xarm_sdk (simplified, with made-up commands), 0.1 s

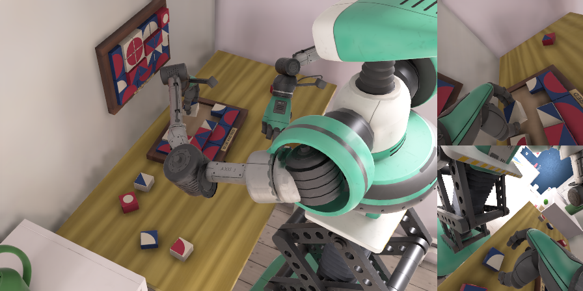R 283 -105 58, 0 0 -100, -39 92 0, 56, tips 15 11 125, 24 82 125, 7 83 126, -10 40 66, -21 39 59. L 575 -44 83, 0 1 -100, -45 89 1, 39, tips 14 -19 125, 24 -73 125, 6 -73 126, -10 -42 57, -22 -41 51. Base. Camera -163 788 1045, 42 -56 -72, -79 -61 1
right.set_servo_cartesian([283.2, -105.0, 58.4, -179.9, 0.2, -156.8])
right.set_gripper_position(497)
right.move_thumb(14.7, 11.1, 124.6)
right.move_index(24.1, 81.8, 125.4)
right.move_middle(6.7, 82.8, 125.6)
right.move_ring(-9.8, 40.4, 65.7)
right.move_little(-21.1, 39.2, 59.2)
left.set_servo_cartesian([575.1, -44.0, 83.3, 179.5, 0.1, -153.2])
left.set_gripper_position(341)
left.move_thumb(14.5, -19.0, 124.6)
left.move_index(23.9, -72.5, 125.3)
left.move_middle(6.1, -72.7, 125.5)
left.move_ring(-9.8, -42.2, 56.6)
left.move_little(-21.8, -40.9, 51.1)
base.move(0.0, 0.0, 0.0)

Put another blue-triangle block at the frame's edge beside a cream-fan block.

right.set_servo_cartesian([270.7, -112.9, 53.1, -180.1, 0.0, -156.2])
right.set_gripper_position(496)
right.move_thumb(14.7, 11.5, 124.5)
right.move_index(24.0, 82.0, 125.4)
right.move_middle(6.7, 82.9, 125.7)
right.move_ring(-9.9, 40.5, 65.7)
right.move_little(-21.2, 39.3, 58.8)
left.set_servo_cartesian([575.8, -84.2, 76.9, 179.8, 0.1, -159.1])
left.set_gripper_position(213)
left.move_thumb(15.2, -32.9, 122.4)
left.move_index(22.7, -65.4, 123.6)
left.move_middle(5.6, -65.4, 123.2)
left.move_ring(-9.9, -41.6, 57.1)
left.move_little(-21.2, -40.5, 51.3)
